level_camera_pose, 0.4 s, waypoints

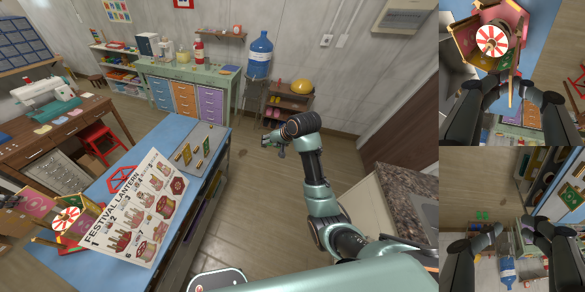R 229 484 468, -8 87 49, -99 -13 8, 26, tips 0 -22 146, 12 21 146, -12 21 147. L -721 518 226, 22 93 29, -94 12 32, 0, tips 0 8 145, 12 -7 147, -12 -7 146. Base. Camera 804, 0 73 69, 100 0 0
R557621367492587549401487508026t500500500i500500500m500500500 L320629307522593529406512532000t500500500i500500500m500500500 B500500500

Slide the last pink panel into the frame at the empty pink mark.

L320644307t500472482i500525486m500524486
